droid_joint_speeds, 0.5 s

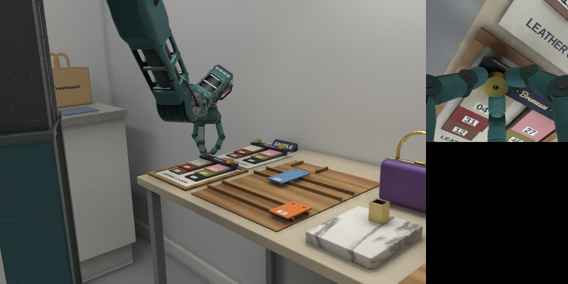R joints -51 27 77 36 -86 118, 332 412 842, 0 -1 -100, 45 -89 0, 21, tips 0 -19 152, 15 9 152, -16 9 152. Torso joints 695. Base. Camera 4 -830 1193, 26 93 -24, 96 -28 -4

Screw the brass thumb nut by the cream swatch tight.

[-0.18, -0.19, 0.31, -0.85, 0.50, 1.52, 0.84, 0.000, -0.012, 0.004, 0.013, 0.009, 0.005, -0.014, 0.010, 0.005, 0.000, 0.000, 0.000, 0.000]
